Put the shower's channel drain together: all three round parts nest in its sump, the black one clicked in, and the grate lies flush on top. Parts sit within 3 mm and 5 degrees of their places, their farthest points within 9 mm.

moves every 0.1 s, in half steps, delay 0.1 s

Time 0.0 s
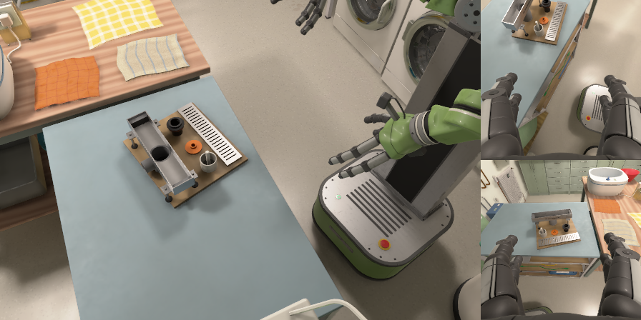C555 R529647465424551460454502589126t518426647i518574647m482574647r482426647e634627440 L563667373451579536563504577126t518574647i518426647m482426647r482574647e661627386

hold
B504502500
B514506500
R500500498 L500500498 B528511500
B540516500
B549520500
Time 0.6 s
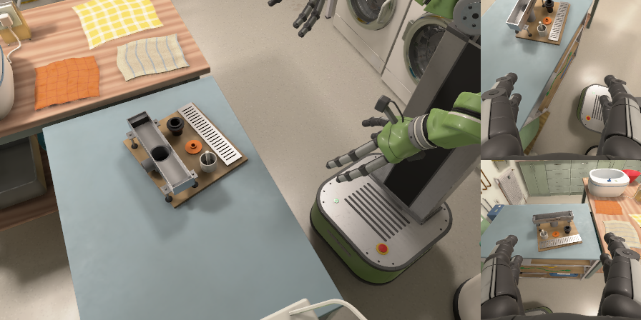C555 R526647460424550459454502589126t518426647i518574647m482574647r482426647e631627435 L559666368451579535563505577126t518574647i518426647m482426647r482574647e658626381

B553522500
B553521500
B548519499
B539515499
B526511500
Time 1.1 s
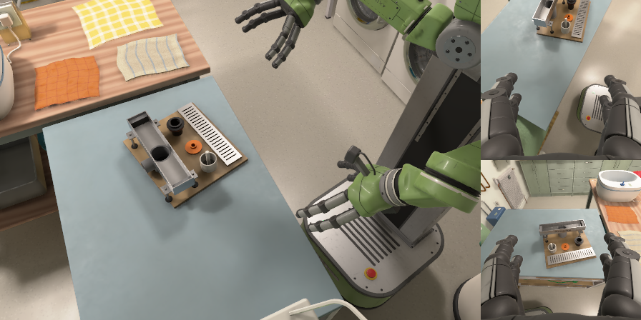C555 R509647433424551460454502589126t518426647i518574647m482574647r482426647e616627412 L542667341451579536563504577126t518574647i518426647m482426647r482574647e642626358

hold
R506498512
hold
hold
hold
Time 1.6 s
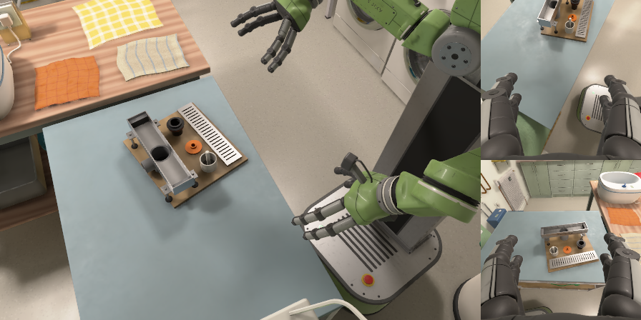C555 R508647431424551460454502589126t518426647i518574647m482574647r482426647e611627405 L541666339451579536563505577126t518574647i518426647m482426647r482574647e639626352

hold
hold
hold
hold
hold
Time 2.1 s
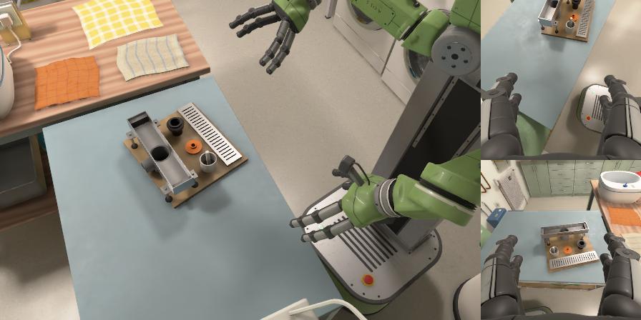C555 R507647430424551460454502589126t518426647i518574647m482574647r482426647e612627406 L540667338451579536563504577126t518574647i518426647m482426647r482574647e639626352

hold
R502506502e500508500 L500506502e500508500
R500522500e500522500 L500522500e500522500
R500538498e500536500 L500538498e500538500
R500550500e500544500 L500550498e500546500
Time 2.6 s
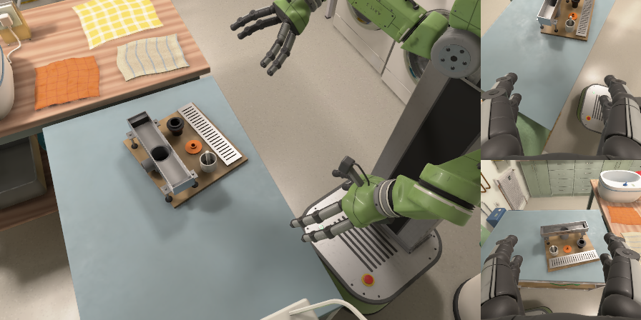C555 R507650431424551460454502589126t518426647i518574647m482574647r482426647e612629406 L541670338451579536563504577126t518574647i518426647m482426647r482574647e639628352

R500556500e500548500 L500556500e500548500
R500552502e500548500 L502552502e502548500
R502546502e500546500 L502546502e502546500
R502544502e500546500 L502546502e500546500
R502544500e500546500 L502544502e500546500
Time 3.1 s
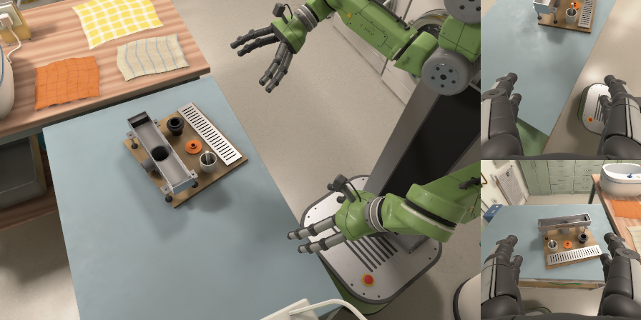C555 R507664431424551460454502589126t518426647i518574647m482574647r482426647e612640406 L540683338451579536563504577126t518574647i518426647m482426647r482574647e639640352

R500544500e500546500 L502542500e500546500
R500534500e500544502 L500534500e498542500
R500520500e498534502 L500520500e498530500
hold
R502500502
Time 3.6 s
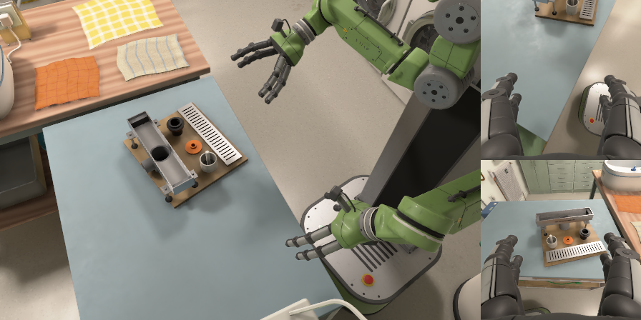C555 R507672430424551460454502589126t518426647i518574647m482574647r482426647e612652406 L541692338451579536563504577126t518574647i518426647m482426647r482574647e639651352

hold
hold
hold
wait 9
R486500492500498500500t500505500i500495500m500495500r500505500
R468502482502498498500t500511500i500489500m500489500r500511500
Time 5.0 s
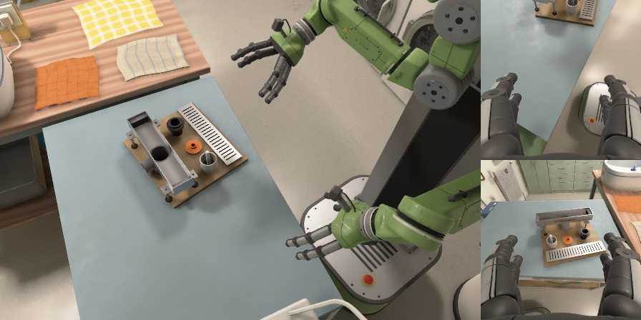C555 R507672431424551460454502589126t518426647i518574647m482574647r482426647e612652406 L541691338451579536563504577126t518574647i518426647m482426647r482574647e639651352

R450508469504496496500t500511500i500489500m500489500r500511500
R436514461504494494500t500509499i500489499m500489499r500511499 L500500502
R428518457504492494500t500506500i500489500m500489500r500511500
R426522457504492494500t500505500i500496500m500496500r500504500
R426526455504494496500t500506500i500495500m500495500r500505500
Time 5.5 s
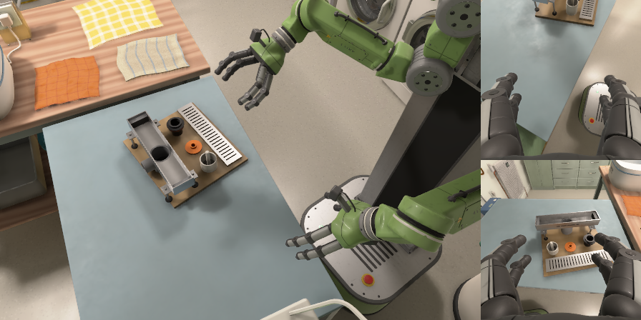C555 R494675423428555458450501587100t518441647i518557647m482557647r482443647e609657422 L541692338451579536563504577126t518574647i518426647m482426647r482574647e639651352

R428528455506494496500t500502500i500498500m500498500r500502500
R428532455506494494500t500502501i500487500m500487500r500513500
R432532457504494494500t500499500i500498500m500498500r500502500e424520521
R444528465502494496500t500501500i500498500m500498500r500502500
R460522476502496498500t500503500i500504500m500504500r500496500
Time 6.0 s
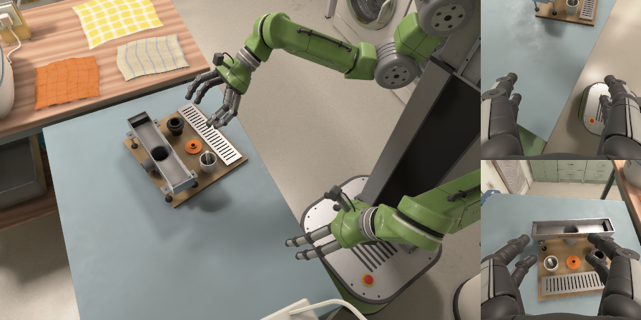C555 R475683411433560456445500584086t518445647i518548647m482548647r482452647e592662432 L540692338451579536563504577126t518574647i518426647m482426647r482574647e639652352

R478510488502498498500t500503500
hold
hold
R504500502
R502502500t500504500i500498500m500498500r500502500
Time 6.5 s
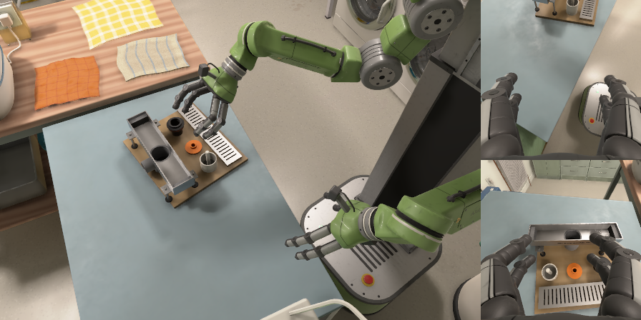C555 R470686407435562455443500582087t518448647i518551647m482551647r482449647e585663432 L540692338451579536563504577126t518574647i518426647m482426647r482574647e638652352

R504512494502500498500t500509497i500492499m500492499r500508499
R506526488504500494500t500512493i500489494m500489494r500511494
R510544480506500492500t500509493i500488491m500488491r500512491
R512554472508500490500t500506493i500487485m500487485r500512485
R514558470508500488500t500508491i500489489m500489489r500511489
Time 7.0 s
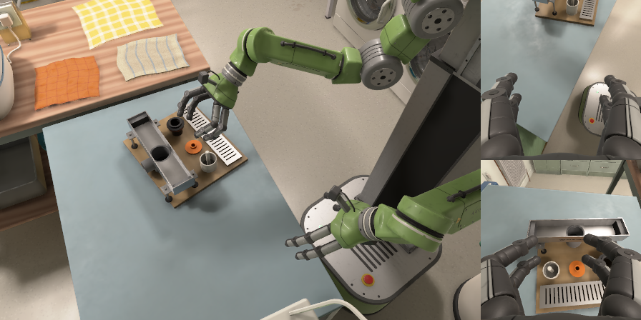C555 R471693404438566458443500582060t518461640i518538640m482538640r482462640e586664433 L540692338451579536563504577126t518574647i518426647m482426647r482574647e638652352

R514554472508500488500t500510491i500490493m500490493r500510493
R512546478508500490500i500497498m500497498r500503498
R508530486506500494500t500504498i500497500m500497500r500504500
R504514492502500496500t500503499i500498500m500498500r500502500
Rt500497504i500493498m500493498r500507498
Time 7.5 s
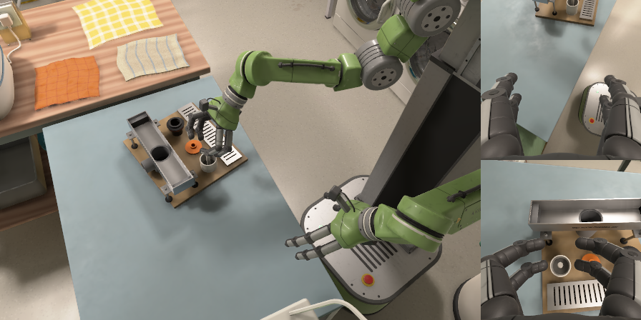C555 R473704399444573462443499582039t518472631i518527631m482527631r482473631e585664433 L540692338451579536563504577126t518574647i518426647m482426647r482574647e638652352

Rt500502500i500499500m500499500r500501500
hold
hold
hold
hold
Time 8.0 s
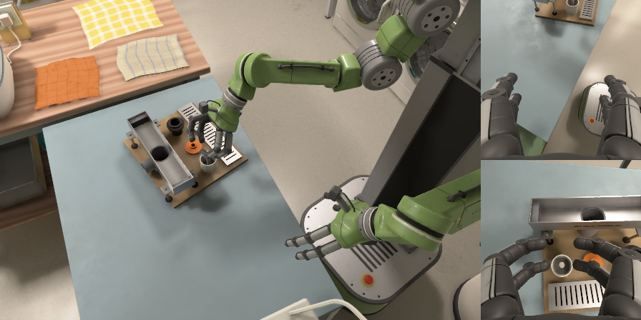C555 R473705398444574462443500582035t518474631i518525631m482525631r482475631e584664433 L540692338451579536563504577126t518574647i518426647m482426647r482574647e638652352

R504496502
hold
R502498500
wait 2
R500512500t500504500i500495500m500495500r500505500
R500524500500502500500
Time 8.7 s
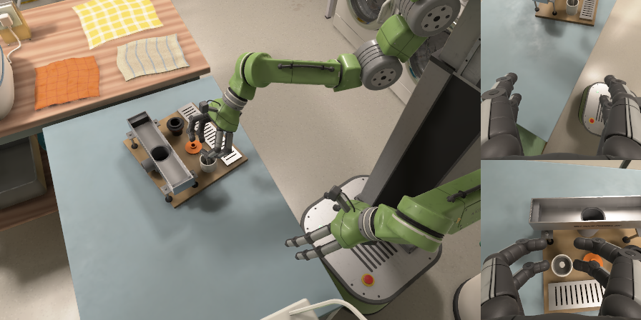C555 R474705398444574462443500582034t518475631i518525631m482525631r482475631e585664433 L540692338451579536563504577126t518574647i518426647m482426647r482574647e638652352

R500528500t500504500i500495500m500495500r500505500
R502524500t500503500i500495500m500495500r500505500
R502520500t500503500i500495500m500495500r500505500
R502516500t500503500i500495500m500495500r500505500
R502510500t500503500i500495500m500495500r500505500
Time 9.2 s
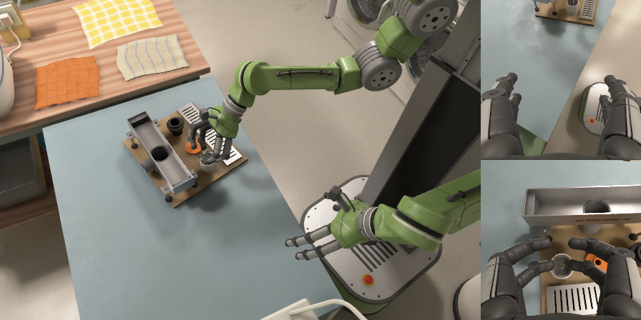C555 R473712398444574462444500583020t518480631i518517631m482517631r482483631e584665433 L540692338451579536563504577126t518574647i518426647m482426647r482574647e638652352

Rt500504500i500495500m500495500r500505500
Rt500504500i500495500m500495500r500505500
Rt500504500i500495500m500495500r500505500
Rt500504500i500495500m500500499r500500499
Rt500505500i500495500m500500499r500500499
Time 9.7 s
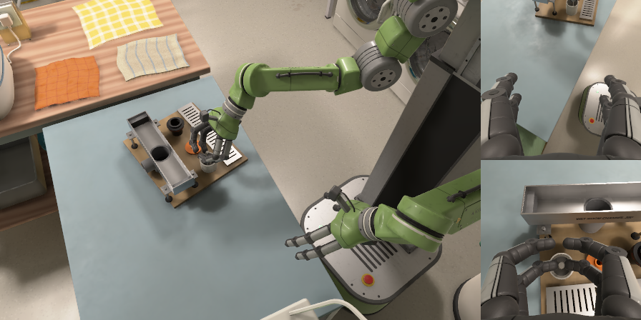C555 R473712398444574462444500583007t518486631i518510631m482512631r482488632e584665433 L540692338451579536563504577126t518574647i518426647m482426647r482574647e638652352

Rt500505500i500495500
Rt500505500
Rt500504500
Rt500505500
Rt500501498i500496497m500496498r500504498
